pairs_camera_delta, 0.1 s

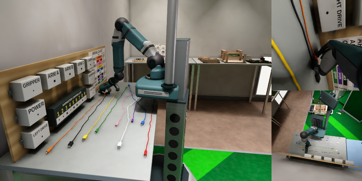R -255 29 1514, -9 63 77, -99 -3 -10, 1, tips 16 34 107, 19 56 108, 6 44 69. Base. Camera 491, -1 -95 -31

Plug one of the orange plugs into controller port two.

position x=+0 y=+2 z=+1 rotation rx=-0.1 ry=-0.1 rz=+0.0 grip=-1 thumb thumb_x=+2 thumb_y=+6 thumb_z=-3 index index_x=+1 index_y=-7 index_z=-3 middle middle_x=+0 middle_y=+0 middle_z=-4 | base forward=+0 left=+0 turn_left=+0.0
